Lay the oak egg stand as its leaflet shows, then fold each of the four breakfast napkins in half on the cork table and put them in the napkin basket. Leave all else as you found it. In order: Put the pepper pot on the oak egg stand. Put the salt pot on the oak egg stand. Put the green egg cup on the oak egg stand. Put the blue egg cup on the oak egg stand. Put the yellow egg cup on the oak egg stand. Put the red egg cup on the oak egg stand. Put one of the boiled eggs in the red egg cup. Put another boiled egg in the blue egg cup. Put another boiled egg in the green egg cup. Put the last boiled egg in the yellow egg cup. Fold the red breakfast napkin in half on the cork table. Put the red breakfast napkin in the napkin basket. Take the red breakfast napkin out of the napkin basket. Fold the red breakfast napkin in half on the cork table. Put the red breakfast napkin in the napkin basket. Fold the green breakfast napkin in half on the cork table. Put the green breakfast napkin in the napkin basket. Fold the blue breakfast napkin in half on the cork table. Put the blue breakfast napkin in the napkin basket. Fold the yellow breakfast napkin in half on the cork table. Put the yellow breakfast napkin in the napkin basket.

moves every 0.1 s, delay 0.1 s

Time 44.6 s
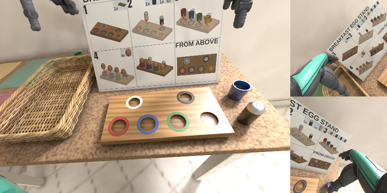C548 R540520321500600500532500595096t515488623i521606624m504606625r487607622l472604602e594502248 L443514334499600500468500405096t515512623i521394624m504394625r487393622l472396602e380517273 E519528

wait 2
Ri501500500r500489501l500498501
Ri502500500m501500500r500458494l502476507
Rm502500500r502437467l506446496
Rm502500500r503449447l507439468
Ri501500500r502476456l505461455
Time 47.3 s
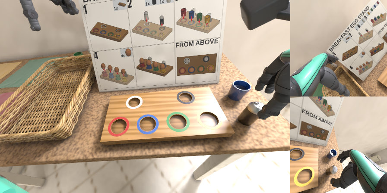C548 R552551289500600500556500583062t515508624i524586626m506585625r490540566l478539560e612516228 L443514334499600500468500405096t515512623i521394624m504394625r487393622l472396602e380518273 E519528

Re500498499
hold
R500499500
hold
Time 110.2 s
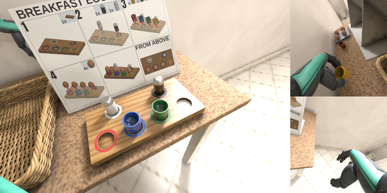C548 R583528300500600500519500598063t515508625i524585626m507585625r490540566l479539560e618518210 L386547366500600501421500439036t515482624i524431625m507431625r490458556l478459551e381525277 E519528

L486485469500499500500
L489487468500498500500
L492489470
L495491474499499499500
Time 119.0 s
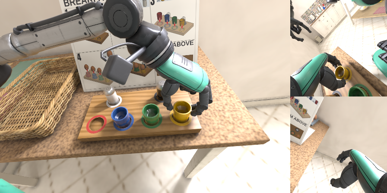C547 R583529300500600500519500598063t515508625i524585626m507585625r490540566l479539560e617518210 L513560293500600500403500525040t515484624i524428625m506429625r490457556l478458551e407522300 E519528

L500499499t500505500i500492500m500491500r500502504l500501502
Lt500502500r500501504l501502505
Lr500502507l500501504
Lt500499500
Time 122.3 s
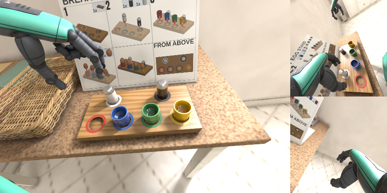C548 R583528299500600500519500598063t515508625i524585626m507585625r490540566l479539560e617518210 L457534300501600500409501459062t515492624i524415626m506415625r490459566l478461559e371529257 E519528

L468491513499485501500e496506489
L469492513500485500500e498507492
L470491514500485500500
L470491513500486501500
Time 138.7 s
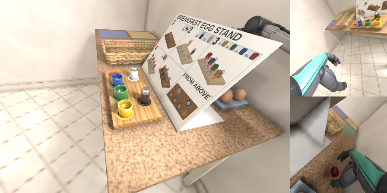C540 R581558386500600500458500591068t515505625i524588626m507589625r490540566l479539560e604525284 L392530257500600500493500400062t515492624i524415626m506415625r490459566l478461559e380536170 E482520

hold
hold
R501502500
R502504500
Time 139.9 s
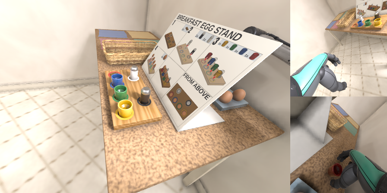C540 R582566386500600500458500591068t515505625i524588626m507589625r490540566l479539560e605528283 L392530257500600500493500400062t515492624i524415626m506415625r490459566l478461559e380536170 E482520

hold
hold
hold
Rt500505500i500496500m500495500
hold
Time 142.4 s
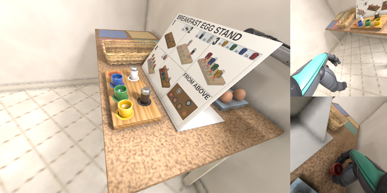C540 R582567386500600500458500591036t515517624i524568625m507570625r490540562l479539556e605528283 L392530257500600500493500400062t515492624i524415626m506415625r490459566l478461559e380536170 E482520

Rr500501497l501501498
R501495499
R501488499r500501498l500501498
R501478498
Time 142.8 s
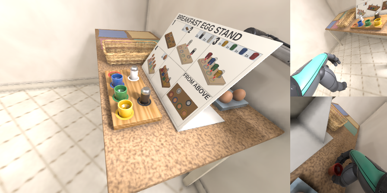C540 R583565386500600500458500591036t515517624i524568625m507569626r490541558l479540553e605528283 L392530257500600500493500400062t515492624i524415626m506415625r490459566l478461559e380536170 E482520

R500470497
R500463494t501511498i499495499m499495498r499501499l500501499
R502459489t501512498m499494498
R503457484t501514498i499494499m499493498
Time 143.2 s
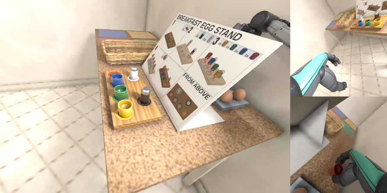C540 R583552384500600500459500591036t515518624i524568625m506569625r490541557l478541551e604525283 L392530257500600500493500400062t515492624i524415626m506415625r490459566l478461559e380536170 E482520

R504457480r500501499e506488492
R505458478e505487490
R505458478m500493497r500501499
R505460478
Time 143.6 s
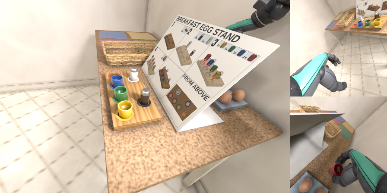C540 R585534376500600500459500591036t515518624i524568626m506569626r490542556l478542551e606521280 L392531258500600500493500400062t515492624i524415626m506415625r490459566l478461559e380537170 E482520

R504458479500499500500
R505458478
R505458477
R504459478
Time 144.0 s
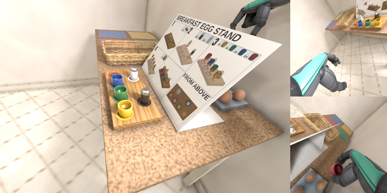C540 R587516366500600501458499591036t515518624i524568626m506569625r490543556l478542551e607517278 L392531258500600500493500400062t515492624i524415626m506415625r490459566l478461559e380537170 E482520

R504459478e494482499
R500459478e493480497
R494460477
R483466478499501500500
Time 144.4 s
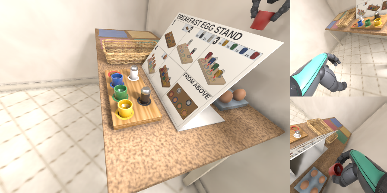C540 R588498356500600501458499591036t515518624i524568626m506569625r490543556l478542551e605509276 L392530257500600500493500400062t515492624i524415626m506415625r490459566l478461559e380536170 E482520

R472474480499505500500
R463483484500507500500t500513498
R457492487500507500500
R455498490500506500500e495494503
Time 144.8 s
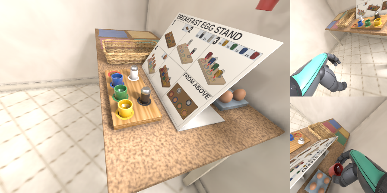C540 R575489348500600500465499594036t515518624i524568626m506569625r490543556l478542551e603504276 L392530257500600500493500400062t515492624i524415626m506415625r490459566l478461559e380536170 E482520

R454499491500506500500e493492503
R454499491500506500500e490491504
R455500491499506500500
R458500492500506500500
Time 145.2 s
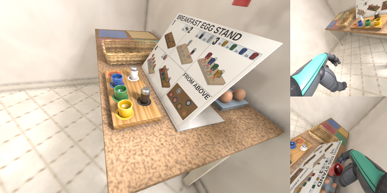C540 R557489345500600501472500596036t515518624i524568626m506569625r490543556l478542551e600502278 L392530257500600500493500400062t515492624i524415626m506415625r490459566l478461559e380536170 E482520

R463499493500505500500
R471499493500504500500
R479499495500503501500
R487500497500502501500
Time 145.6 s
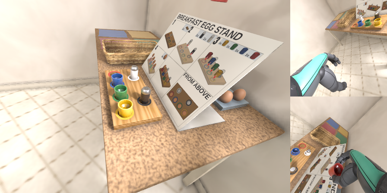C540 R540488342501600500481500598036t515518624i524568626m506569625r490543556l478542551e594498280 L392530257500600500493500400062t515492624i524415626m506415625r490459566l478461559e380536170 E482520

R494500499
hold
hold
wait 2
R499500502 B500501497
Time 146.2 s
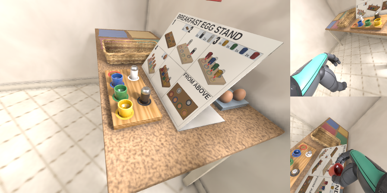C540 R537488341500600500482500598036t515518624i524568626m506569625r490543556l478542551e593497281 L392530257500600500493500400062t515492624i524415626m506415625r490459566l478461559e380536170 E482520

R496500503500499500500t499513498m500494498 B499504494
R494499504500498500500 B498506491
R491498505500497500500 B498507488
R491498506500497500500 B498508485
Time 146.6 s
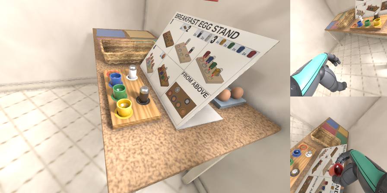C540 R535488343500600500480500598036t514518624i524568626m506569625r490543556l478542551e591497282 L392530257500600500493500400062t515492624i524415626m506415625r490459566l478461559e380536170 E482520

R491500509500497500500e493495502 B498510483
R489500509501496500500 B498511481
R487499508501496500500 B497512480
R486500509500496500500 B497513478
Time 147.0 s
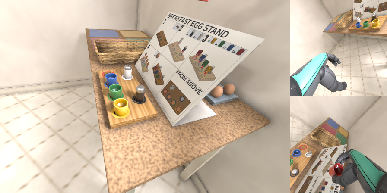C540 R531489347500600500474500597036t514518624i524568626m506570625r490543556l478542551e588496284 L392530258500600500493500400062t515492624i524415626m506415625r490459566l478461559e381537169 E482520

R486499509500495500500 B497513477
R485499510500495500500 B497513477
R486500510500496500500 B497513478
R486500508500496500500 B497513478
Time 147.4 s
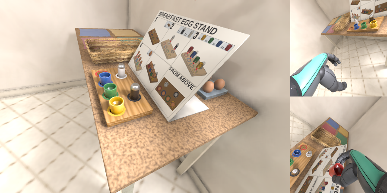C540 R525489352500600500468500595036t514518624i524568626m506570625r490543556l478542551e582495287 L392530258500600500493500400062t515492624i524415626m506415625r490459566l478461559e381537169 E482520

R487499507501496500500t502513498i499493498m500493498 B497512479
R488499507501496501500 B497511481
R490500506500496501500 B498510483
R491500506500497500500 B498509485
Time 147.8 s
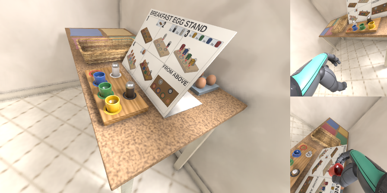C540 R519489355500600500462500593036t514518624i524568625m506569625r490543556l478542551e577494289 L392530258500600500493500400062t515492624i524415626m506415625r490459566l478461559e381537170 E482520

R492499505500498500500 B498507488
R494499503500498500500 B498505491
R497499501 B499503494
hold
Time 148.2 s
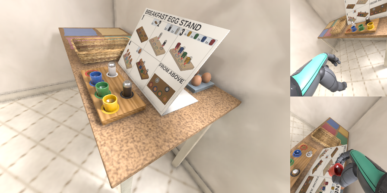C540 R516489357500600500459500591036t514518624i524568625m506569625r490543556l478542551e573494290 L392530258500600500493500400062t515492624i524415626m506415625r490459566l478461559e380537170 E482520

hold
hold
hold
R493502498500501500500
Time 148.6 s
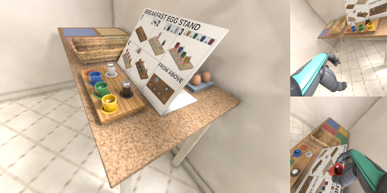C540 R516489357500600500459500591036t514518624i524568625m506569625r490543556l478542551e573494290 L392530258500600500493500400062t515492624i524415626m506415625r490459566l478461559e380537170 E482520

R486506498500502500500
R478510498500504500500
R472512497500505500500
R466515496500506500500
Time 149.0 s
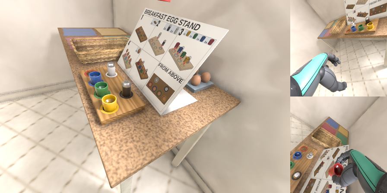C540 R510492356500600500462500592036t514518624i524568625m506569625r490543556l478542551e571494291 L392530258500600500493500400062t515492624i524415626m506415625r490459566l478461559e380537170 E482520

R462517495500506500500
R460518495500506500500e479498503
R460518495501507500500e477497502
R460517495501507500500e474498502
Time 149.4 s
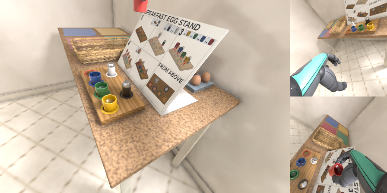C540 R492500355500600500472500596036t514518624i524568625m506569625r490543556l478542551e563494293 L392530258500600500493500400062t515492624i524415626m506415625r490459566l478461559e380537170 E482520

R461518496500507500500
R462520498500508500500
R463523500500508500500
R465525503501507500500
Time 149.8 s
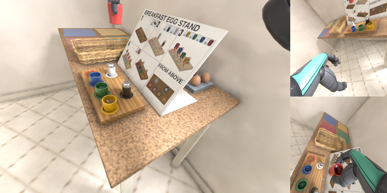C540 R475509354500600500483500598036t514518624i524568625m506569625r490543556l478542551e551495294 L392531258500600500493500400062t515492624i524415626m506415625r490459566l478461559e380537170 E482520

R467527505501505500500
R470529508500504501500
R472531510500504501500
R474532512501504500500e470513498
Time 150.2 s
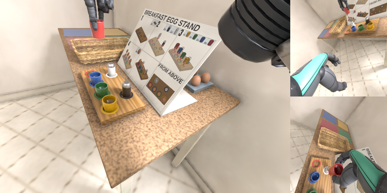C540 R461521357500600499490501600036t515518624i524568625m506569625r490543556l478542551e537499295 L392531258500600500493500400062t515492624i524415626m506415625r490459566l478461559e380537170 E482520

R476533514501505500500
R478533514501505500500
R479534514501505500500
R483537511500504500500
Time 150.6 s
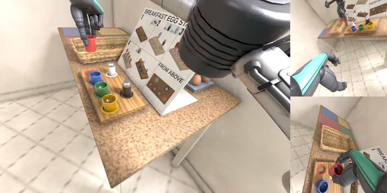C540 R451536363500600500498500600036t515518624i524568625m506569625r490543556l478542551e523506293 L392530257500600500493500400062t515492624i524415626m506415625r490459566l478461559e380537170 E482520

R488539508
R494537505
R498531502
R501523500
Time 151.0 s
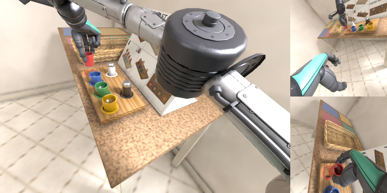C540 R446550366501600499500501600036t515518624i524568625m506569625r490543556l478542551e516515292 L392530257500600500493500400062t515492624i524415626m506415625r490459566l478461559e380537170 E482520

R501516499e508512507
R500509499
hold
hold
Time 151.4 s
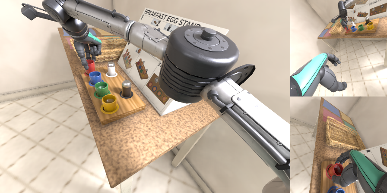C540 R446558366500600500500500600036t515518624i524568625m506569625r490543556l478542551e518520295 L392530258500600500493500400062t515492624i524415626m506415625r490459566l478461559e380537170 E482520

hold
hold
hold
R501498500
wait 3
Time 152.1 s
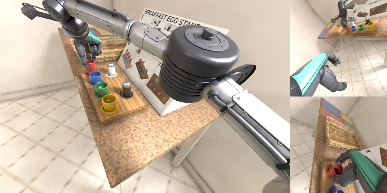C540 R446558366500600500500500600036t515518624i524568625m506569625r490543556l478542551e518520295 L392530258500600500493500400062t515492624i524415626m506415625r490459566l478461559e380537170 E482520

R500500500
R501502500
R501503501
R501504501
R500505500
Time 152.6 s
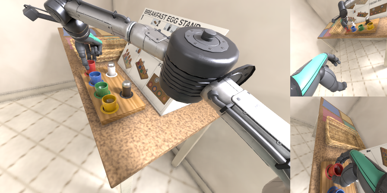C540 R447559366500600500500500600036t515518624i524568625m506569625r490543556l478542551e519520295 L392530258500600500493500400062t515492624i524415626m506415625r490459566l478461559e380537170 E482520

R501505500
R501505500
R500504500
R500503499
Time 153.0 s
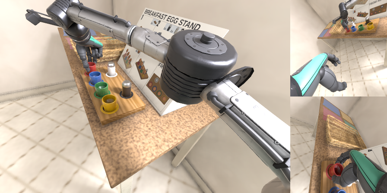C540 R447561366500600500500500600036t515518624i524568625m506569625r490543556l478542551e519521296 L392530258500600500493500400062t515492624i524415626m506415625r490459566l478461559e380537170 E482520

R500502499
hold
hold
hold
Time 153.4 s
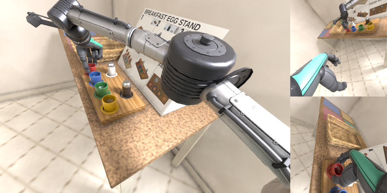C540 R447563366500600500500500600036t515518624i524568625m506569625r490543556l478542551e519522296 L392530258500600500493500400062t515492624i524415626m506415625r490459566l478461559e380537170 E482520

Rt501507499i499497499m500497499
Rt501500500i500499500m500499500
Rt500499500i500501500m500501500
Rt500499500i500502500m500502500
Rt499499500i500502500m500503500
Rt500498500i500503500m500503500
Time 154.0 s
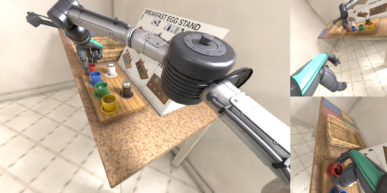C540 R447563366500600500500500600039t515516624i524569625m506571625r490543556l478542551e519522296 L392530258500600500493500400062t515492624i524415626m506415625r490459566l478461559e380537170 E482520

Rt500493500i500511500m500510500r500500503l500500502
Rt500493500i500513500m500511500r500499504l500499503
Rt500496500r500498507l501497504
Rl501498505
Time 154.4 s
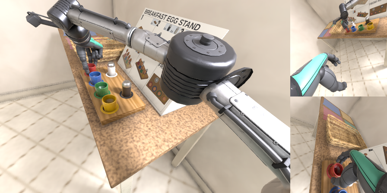C540 R447562366500600500500500600054t515510625i524579626m506580625r490542558l478541553e519522296 L392530258500600500493500400062t515492624i524415626m506415625r490459566l478461559e380537170 E482520

Rt500501500r500500504l500500503
Rr500500502l500500503
Rr500500502
hold
Rl500500501
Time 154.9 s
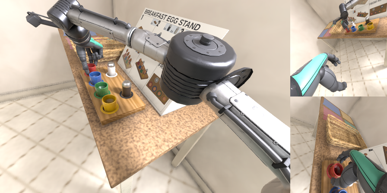C540 R447562366500600500500500600058t515510625i524583625m506583625r490541564l478539558e519522296 L392530258500600500493500400062t515492624i524415626m506415625r490459566l478461559e380537170 E482520

Rr500500501
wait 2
R500490500t500499500i500501500m500501500
R501480500
R501470499
R503464498
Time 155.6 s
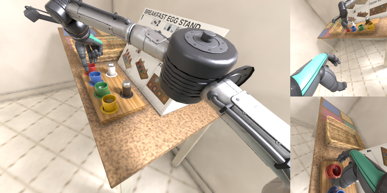C540 R447558366500600500500500600059t515510625i524584625m506584625r490541566l478539559e519520295 L392530258500600500493500400062t515492624i524415626m506415625r490459566l478461559e380537170 E482520

R509457494500499500500
R517455489500497500500
R525457485500496500500e538474508
R530460482500495500500e543477508
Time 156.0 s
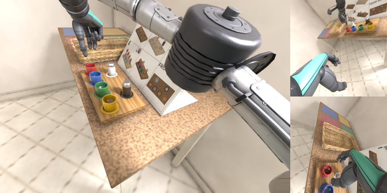C540 R451541364500600500498500600060t515509625i524584625m506584625r490541566l478539559e522513295 L392530258500600500493500400062t515492624i524415626m506415625r490459566l478461559e380537170 E482520

R532461481500495500500e541481506
R532462481499495500500e537485503
R532462480499495500500e534485500
R532463480499495500500e532485497
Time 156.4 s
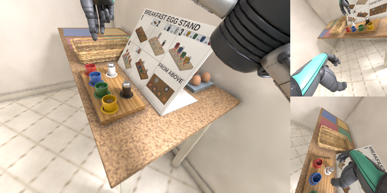C540 R463524356500600501491499600060t515509625i524584625m506584625r490541566l478539559e540504298 L392530258500600500493500400062t515492624i524415626m506415625r490459566l478461559e380537170 E482520

R533462482499495500500
R536464484499494499500
R540467487499494499500
R543471490499493500500
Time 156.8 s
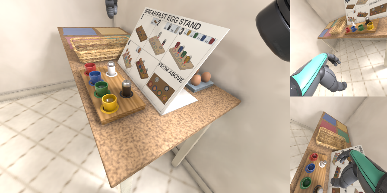C540 R478508348500600501483499599060t515509625i524584625m506584625r490541566l478539559e554498296 L392530257500600500493501400062t515492624i524415626m506415625r490459566l478461559e380536170 E482520

R546476495499492500500
R549481499499491500500e536501494
R550485503500490500500e536503493
R551488505500490500500e534507493
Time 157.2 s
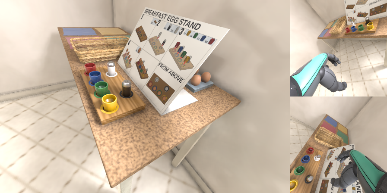C540 R498498345500600500472500596060t515509625i524584625m506584625r490541566l478539559e569498293 L392530257500600500493500400062t515492624i524415626m506415625r490459566l478461559e380536170 E482520

R551491507499490500500e529509494
R551492508499490500500e526507493
R552492509500490499500
R552493509500490500500
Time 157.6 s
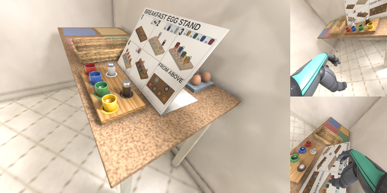C540 R520493348499600500457500591060t515509625i524584625m506584625r490541566l478539559e582501290 L392530257500600500493500400062t515492624i524415626m506415625r490459566l478461559e380537170 E482520

R551496510500489500500
R550501513499490500500
R548506517499492501500
R546511520499494501500e510506496
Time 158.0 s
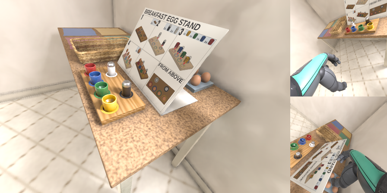C540 R542492352499600500444500583060t515509625i524584625m506584625r490541566l478539559e590505288 L392530257500600501493501400062t515492624i524415626m506415625r490459566l478461559e380537170 E482520

R544517522499494501500
R540523522499494501500
R533533520499494501500
R525540517499494501500
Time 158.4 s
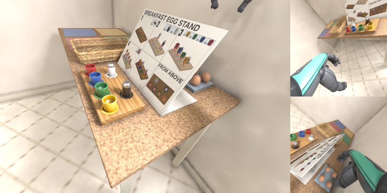C540 R561499361497600498436500577060t515509625i524584625m506584625r490541566l478539559e593509288 L392531258500600500493500400062t515492624i524415626m506415625r490459566l478461559e380537170 E482520

R515546511499494502500
R506550506499494502500
R499552503499494501500e519523491
R495551501499494501500
